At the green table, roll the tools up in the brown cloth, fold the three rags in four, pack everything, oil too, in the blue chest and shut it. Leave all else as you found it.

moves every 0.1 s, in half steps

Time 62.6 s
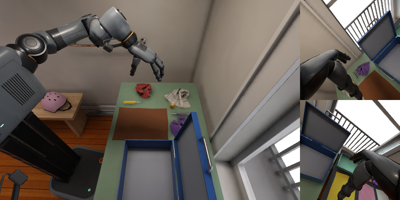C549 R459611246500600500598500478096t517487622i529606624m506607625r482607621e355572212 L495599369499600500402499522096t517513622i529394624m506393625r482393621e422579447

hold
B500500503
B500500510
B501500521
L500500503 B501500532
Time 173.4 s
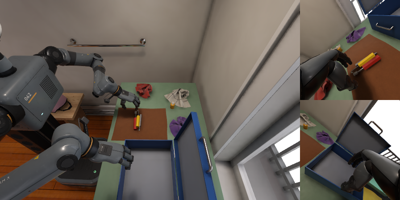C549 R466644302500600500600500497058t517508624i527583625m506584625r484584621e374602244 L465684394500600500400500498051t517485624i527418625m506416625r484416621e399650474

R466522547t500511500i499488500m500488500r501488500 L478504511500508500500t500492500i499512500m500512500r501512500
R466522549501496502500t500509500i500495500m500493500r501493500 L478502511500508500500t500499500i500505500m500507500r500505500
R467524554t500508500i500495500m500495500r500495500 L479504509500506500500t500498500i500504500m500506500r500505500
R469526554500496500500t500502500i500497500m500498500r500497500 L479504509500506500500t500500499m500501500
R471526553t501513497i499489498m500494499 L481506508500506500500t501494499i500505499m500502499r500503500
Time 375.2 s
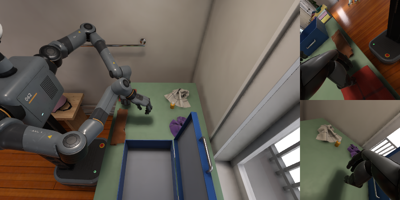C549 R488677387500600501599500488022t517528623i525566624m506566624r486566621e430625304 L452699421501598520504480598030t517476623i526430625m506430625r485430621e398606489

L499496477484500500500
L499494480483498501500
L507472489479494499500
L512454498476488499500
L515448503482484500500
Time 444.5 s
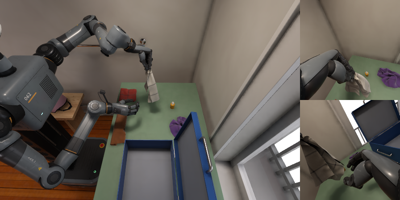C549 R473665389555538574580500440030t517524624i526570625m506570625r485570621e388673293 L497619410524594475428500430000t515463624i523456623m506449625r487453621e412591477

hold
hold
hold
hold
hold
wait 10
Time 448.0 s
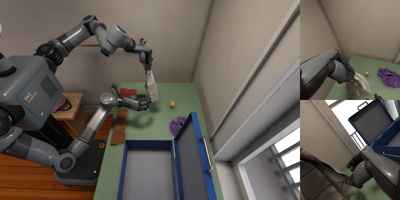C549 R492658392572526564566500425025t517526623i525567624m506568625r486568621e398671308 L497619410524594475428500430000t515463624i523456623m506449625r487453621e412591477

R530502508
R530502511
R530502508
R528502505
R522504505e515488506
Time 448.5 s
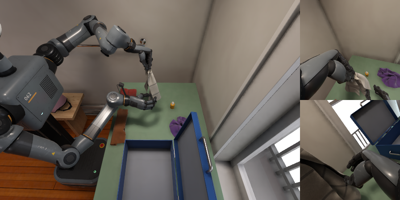C549 R501659394573526563565500424025t516526623i525567624m506568625r486568621e402668312 L497619411524594475428500430000t515463624i523456623m506449625r487453621e412591477

R514504504
R508502501
R504500502
hold
hold
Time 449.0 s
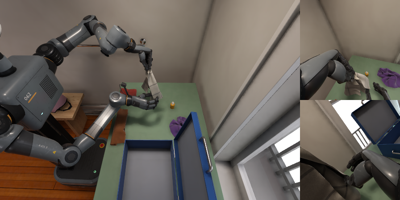C549 R503660395573526563565500424025t516526623i525567624m506568625r486568621e403667313 L497619410524594475428500430000t515463624i523456623m506449625r487453621e412591477

hold
hold
hold
hold
hold
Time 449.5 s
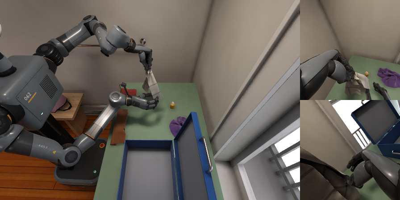C549 R503660395573526563565500424025t516526623i525567624m506568625r486568621e403667313 L497619410524594475428500430000t515463624i523456623m506449625r487453621e412591477

hold
hold
hold
hold
hold
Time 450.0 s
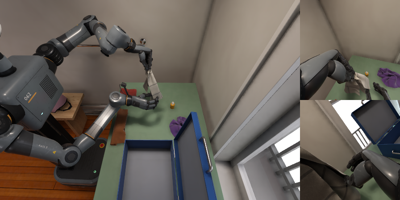C549 R503660395573526563565500424025t516526623i525567624m506568625r486568621e403667313 L497619410524594475428500430000t515463624i523456623m506449625r487453621e412591477

R500502500
R502506499
R502510499
R500512497
R500514497
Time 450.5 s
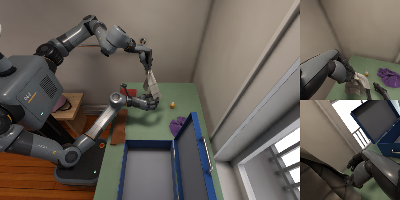C549 R503661395573526563565500424025t516526623i525567624m506568625r486568621e403667313 L497619410524594475428500430000t515463624i523456623m506449625r487453621e412591477

R503516497
R503516497
R503516497
R502516499499498498500
R502516499
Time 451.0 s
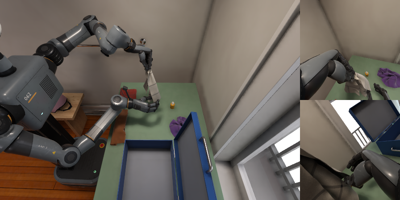C549 R504666394573526563566500425025t516526623i525567624m506568625r486568621e402668313 L497619410524594475428500430000t515463624i523456623m506449625r487453621e412591477

R503514497
R503512497
R502510499
R500508500
hold
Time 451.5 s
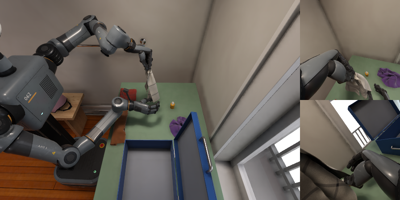C549 R505669394573526564566499425025t516526623i525567624m506568625r486568621e402668312 L497619410524594475428500430000t515463624i523456623m506449625r487453621e412591477

R500500500
hold
hold
hold
hold
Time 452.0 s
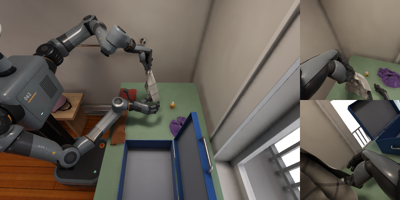C549 R505669394573526564566499425025t516526623i525567624m506568625r486568621e402668312 L497619410524594475428500430000t515463624i523456623m506449625r487453621e412591477

hold
R498500501t500502500i500499500m500497499r500498500
R497500503t500505500i500496500m500494499r500495500
R498500504m500495500
R498500504t500504500i500496500m500496500r500495500
R498500504t500504500i500496500m500496500r500495500
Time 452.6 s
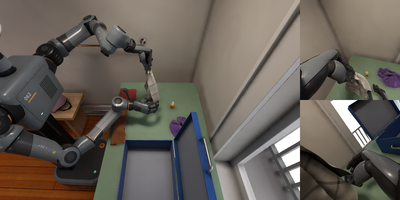C549 R505669395573526564566499425014t517531623i525563624m506562624r486562621e402668313 L497619410524594475428500430000t515463624i523456623m506449625r487453621e412591477

R497500503i500496500m500495500r500495500
R497498503t500504500i500496500m500495500r500495500
R498498504t500504500i500495500m500495500r500495500
R498500504t500504500i500495500m500495500r500495500
R498500504t500504500i500495500m500495500r500495500
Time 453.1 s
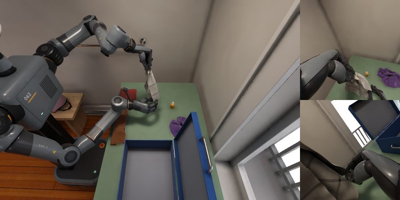C549 R504669396573526564566499425001t517537623i524556625m506554625r487554621e402668314 L497619410524594475428500430000t515463624i523456623m506449625r487453621e412591477

Rt500504500i500495500m500495500r500495500
Rt500504500i500495500m500495500r500495500
Rt500505500i499494499m500495500r500496500
Rt500506500
Rt501506498m500497498
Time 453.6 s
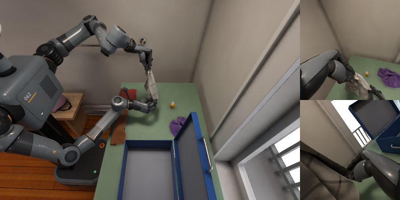C549 R504669396573526564566499425000t516538625i524552625m506550626r487548621e402668314 L497619410524594475428500430000t515463624i523456623m506449625r487453621e412591477

Rt502514495i499492497m500494497
Rt502519493i499488496m500493496
Rt502521492i499488495m500492496
Rt503521493
hold
hold
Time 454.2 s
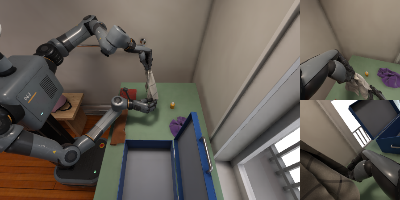C549 R504669396573526564566499425000t516539624i524552625m506550626r487548621e402668314 L497619410524594475428500430000t515463624i523456623m506449625r487453621e412591477

hold
hold
hold
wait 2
R497498500
R496496498500498503500 L498500501
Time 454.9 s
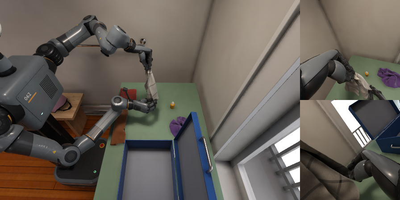C549 R504669396572526564566499425000t516539624i524552625m506550626r487548621e402668314 L497619410524594475428500430000t515463624i523456623m506449625r487453621e412591477

R496496495498496504500e504498489 L496502501500502500500
R495494494495496504500e506496485 L496502501501504502500
R494490492494496505500 L496504501501506502500
R492488491494494508500 L493504501501508502500
R491486486492492509500 L491504502501508502500
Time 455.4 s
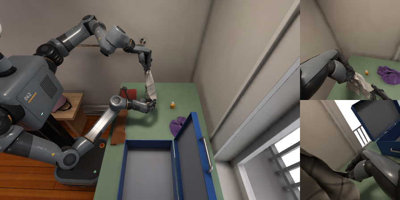C549 R502667394568533566570500428000t516540624i524552625m506550626r487548621e402668310 L495620411522594475425500434000t515463624i523456623m506449625r487453621e411591478

R488482486491490510500 L490504503503508500500
R486480486489490512500 L490506503503510500500
R486480486488488510500 L490508503501512502500
R486478486486488512500 L488508505501512502500
R486478483486488512500 L488508505501512502500
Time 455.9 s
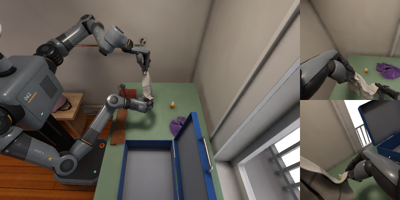C549 R498662390557547568577500436000t516540624i524552625m506550626r487548621e403666304 L492622412518595475419500442000t515463624i523456623m506449625r487453621e407591481

R486478483486488512500 L487506503501512502500
R484478484486488512500 L487506503501512502500
R484478484485486513500e517478473 L487508503503512503500
R484478484483486511500e518474475 L488508505504512502500
R484478484485488510500e516476479 L490508503503512500500
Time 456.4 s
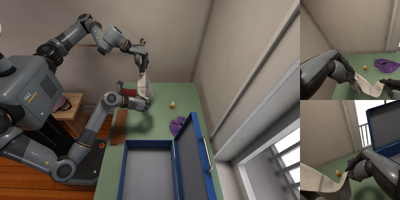C549 R493657386543562566584500445000t516540624i524552625m506550626r487548621e407661297 L489624413514596475413500451000t515463624i523456623m506449625r487453621e403591484

R486478486485488510500 L488508502501512502500
R484478484485488510500 L487506503501512502500
R486478486484488508500 L488506505503512500500
R486480486484488508500 L488508505504512502500
R486478486484486508500 L487508503503512503500
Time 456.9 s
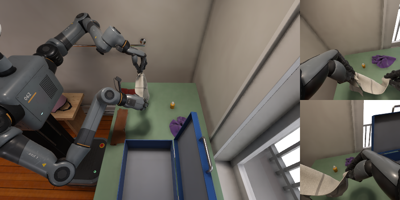C549 R489652382531574560589499455000t516540624i524552625m506550626r487548621e410656293 L486627414510597476408500462000t515463624i523456623m506449625r487453621e399591486

R484478484484486508500 L487508503501512502500
R484480484484488508500 L488506505503512500500
R486478486484488508500 L487506503503514500500
R486478486481488508500 L488508505503512500500
R484478487482488507500 L490508503501512502500
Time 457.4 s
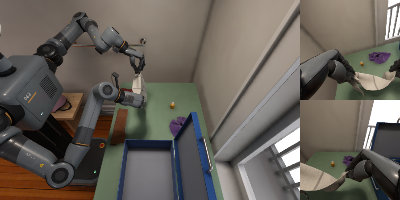C549 R484647377519585550594500466000t516540624i524552625m506550626r487548621e414649290 L482629415507597477404500473000t515463624i523456623m506449625r487453621e394590488

R483480486482488507500e515470487 L490508503501512502500
R484480484482488507500 L487508503503512500500
R484478487481486505500 L486508502503512500500
R484478487483486504500 L488506505503512500500
R484480487483488504500 L488508505503512500500
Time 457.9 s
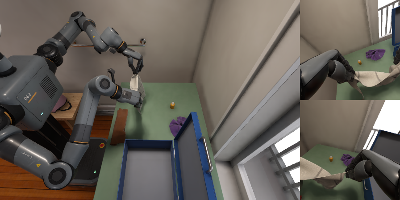C549 R479642373509593537597499477000t516540624i524552625m506550626r487548621e418642287 L479631416504598479401500484000t515463624i523456623m506449625r487453621e390590490

R484480487483488504500 L487508503503512500500
R483480486481488505500 L488508502503512500500
R483480486483488504500 L490508503503512500500
R484480487483488504500 L488508505503512500500
R485482489484488503500 L487506503501510502500
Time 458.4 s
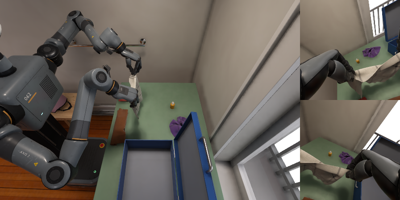C549 R475637369503598522599500488000t516540624i524552625m506550626r487548621e421636287 L476633417502598481400501495000t515463624i523456623m506449625r487453621e386589491

R487484490484488503500 L488506502501510502500
R490486491486490502500 L491506502503508500500
R491488492490494500500 L494504502503508500500
R492490494492494499500e504480492 L496502501
R493492495493496501500e504474489 L496502501500504500500
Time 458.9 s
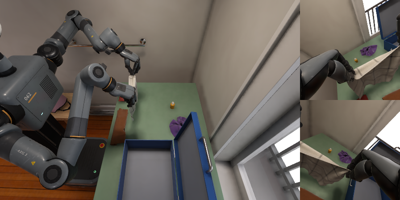C549 R472634366501599511600500495000t516540624i524552625m506550626r487548621e422631286 L474634417500598482400500501000t515463624i523456623m506449625r487453621e384588492

R495494497496496501500e503474487 L496502501500504500500
R497496497496498501500e502480490
R499498498e502488496
R500498500500500500500 L500500500
hold
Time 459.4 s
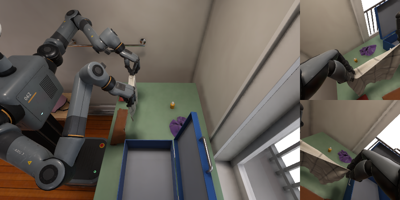C549 R472633366500600509600500496000t516540624i524552625m506550626r487548621e423626284 L474634418500598482400500503000t515463624i523456623m506449625r487453621e383588492

hold
hold
hold
hold
hold
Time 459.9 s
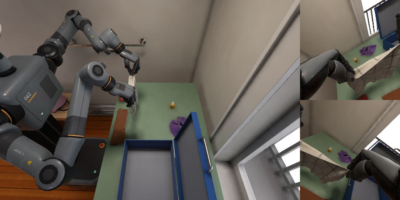C549 R472633366500600509600500496000t516540624i524552625m506550626r487548621e423627284 L474634418500598482400500503000t515463624i523456623m506449625r487453621e383588492

hold
hold
hold
hold
hold
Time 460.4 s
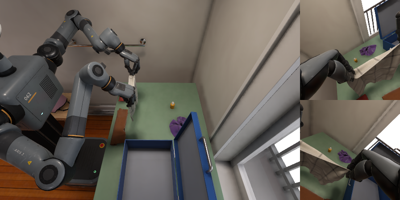C549 R472633366500600509600500496000t516540624i524552625m506550626r487548621e423627284 L474634418500598482400500503000t515463624i523456623m506449625r487453621e383588492

hold
R499502498 L500502500502500499500
R500506500 L500506500503500500500
R500510500497500500500 L499510498503500500500
R500512500 L500514500503500500500
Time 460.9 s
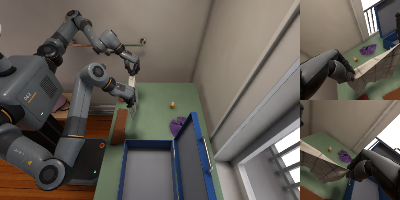C549 R472635366500600508600500496000t516540624i524552625m506550626r487548621e423627284 L474636417500599484400500503000t515463624i523456623m506449625r487453621e384589492

R500516500497500500500 L500518500504500499500
R500520500496500501500 L500522500506500501500
R503522500 L500526497507502499500
R504526499497498500500 L502530499507502499500
R507528499t503518493 L502534499506500501500
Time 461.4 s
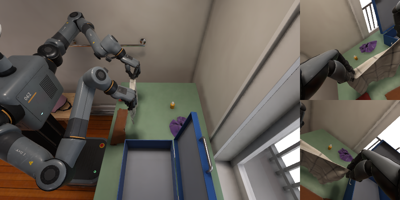C549 R472641366500600505600500497000t516540624i524552625m506550626r487548621e422629284 L474643418500599489400500504000t515463624i523456623m506449625r487453621e386591492

R513528500499500498500 L502536499506500501500
R520526499500500497500 L503534500504500499500
R524526498501500494500 L506534501
R527524498501500494500 L513532500500500497500
R530524499501500494500 L518532500e516508494
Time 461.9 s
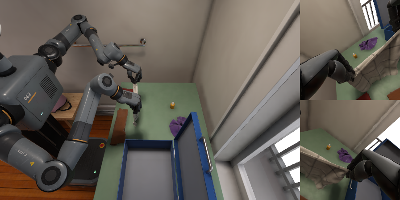C549 R479648366503600505600497497000t516540624i524552625m506550626r487548621e421631283 L476652418501600492400501504000t515463624i523456623m506449625r487453621e390595491

R533522499501500494500 L526528500499500496500e516514497
R533522499499502493500 L532526497499500493500e519520497
R530520499499500493500 L533528499499500493500e522520492
R528520500501500494500 L534524500499500493500
R529520497501500494500 L533522499499500493500
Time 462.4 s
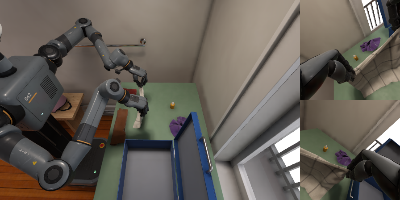C549 R487653365509599505600492497000t516540624i524552625m506550626r487548621e421633284 L485659417506599491400506504000t515463624i523456623m506449625r487453621e395599490

R528518500499500493500e500500503 L531522500501500492500
R530518499501500492500e500500503 L531524500501500492500
R530516499501500492500e500502503 L531520500499500493500
R530518499499500493500e501504504 L533520499499500493500
R532516497499500493500 L533520499501500492500
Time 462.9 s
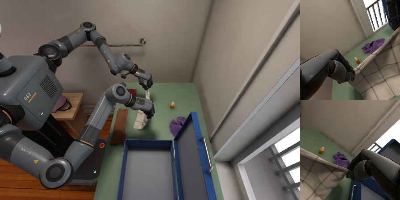C549 R496658365515599505599485497000t516540624i524552625m506550626r487548621e421634285 L493665417513599491401513504000t515463624i523456623m506449625r487453621e400604488

R533516499499500493500 L534518500501500492500
R533512499501500492500 L534516500500500490500
R534512497502500493500 L536516499498500491500
R537512498501500494500 L537514498499500493500
R537512498499500493500 L540510498501500492500
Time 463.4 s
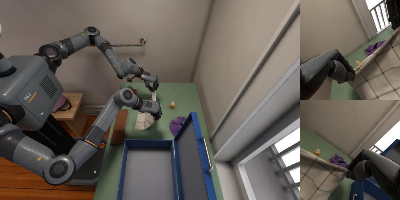C549 R506662365521598505598479497000t516540624i524552625m506550625r487548621e422635288 L503670416519598491402520504000t515463624i523456623m506449625r487453621e405610485

R537510498501500492500 L538512499501500492500
R533510499501500492500 L536512499498500491500
R530512499499500493500 L536512499498500491500
R523516499499500493500 L531514500501500492500
R517522499501500492500 L527518498501500492500
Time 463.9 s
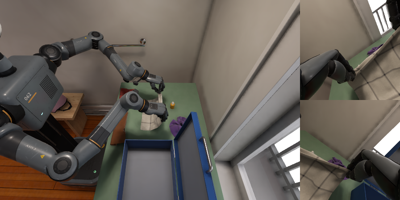C549 R514665365527596504596473497000t516540624i524551625m506550625r487548621e422636291 L513673416527596491404527504000t515463624i523456623m506449625r487453621e409616481

R512530498501500492500e496510501 L523528499501498492500
R509534498500500490500 L517534499498500491500
R504532499 L512532498498500491500
R498530501501500494500 L504530502499500493500
R493522501501500494500 L497526500501500494500
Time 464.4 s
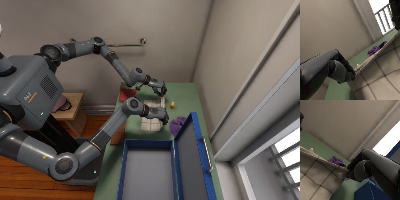C549 R516673365534594504594467497000t516540624i524551625m506549625r487548621e421640291 L517682416533594490406533504000t515463624i523456623m506449625r487453621e410624479

R487520500499500496500 L493522501
R486514499500500497500 L490516500500500497500
R489510499500500497500 L490512500499500496500
R492506499 L493508501
R494506499 L496508501
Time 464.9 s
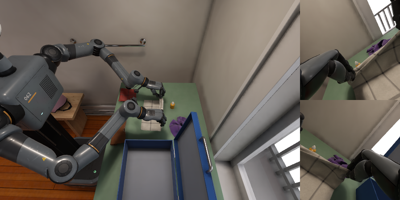C549 R513677365536593504593464497000t516540624i524551625m506549625r487548621e419642290 L515685416535593490407536503000t515463624i523456623m506449625r487453621e408628480

hold
hold
R500498500
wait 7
R497502500 L497500500
R494504499 L496502501
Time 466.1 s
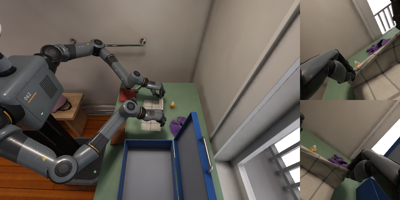C549 R512677365536593504593464497000t516540624i524551625m506549625r487548621e419643290 L514686416535593490407536503000t515463624i523456623m506449625r487453621e408628480

R490506500 L493504501501500502500
R487508503499500498500 L491506502e501492502
R481512505 L487510503501498504500
R475516505498502501500 L484512503502498506500
R475520505498502501500 L484512503
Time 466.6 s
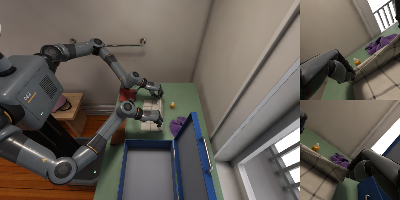C549 R508680366536593503593464497000t516540624i524551625m506549625r487548621e417645289 L511688417533594492406533503000t515463624i523456623m506449625r487453621e407627480

R475520505e496506495 L483512504501500504500
R475520505497500500500 L483514504502500506500
R475518505 L484512503502500506500
R474520506 L484512503502500506500
R475520505 L483514504504498505500
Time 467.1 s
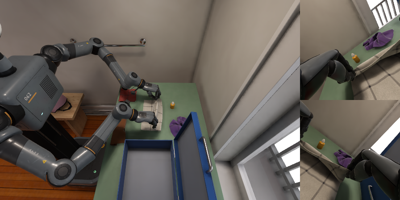C549 R501686367536593502593464497000t516540624i524551625m506549625r487548621e415647288 L506692418528596494404528503000t515463624i523456623m506449625r487453621e406627482

R478520505 L483512504504498505500
R477520506497502500500 L483512504
R477520506 L483512504501500504500
R475520505 L483514504502500506500
R475520505 L484514503502500506500
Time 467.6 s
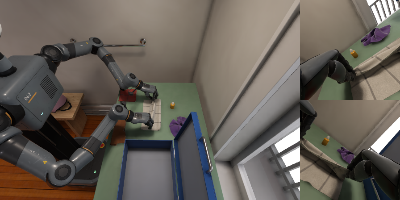C549 R495691368536593501593464497000t516540624i524551625m506549625r487548621e413651288 L502695419524597496403524503000t515463624i523456623m506449625r487453621e405626483

R475520505498500501500 L484514503502500506500
R477520506 L483514504504500505500
R477522506498500501500e494506499 L483512504504498505500
R475520505e494504499 L484512503502498506500
R477518504498500501500 L486510502502500506500
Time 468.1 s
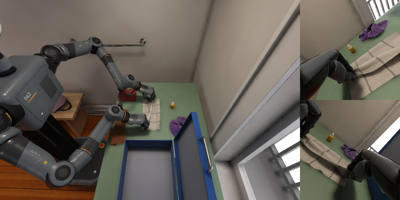C549 R488696370536593499593464497000t516540624i524551625m506549625r487548621e411653288 L497699420519598498402519503000t515463624i523456623m506449625r487453621e404626483

R480516504 L487510503
R485512504 L488508502503500503500
R491508502498500501500 L491506502
R494506502
R497504500
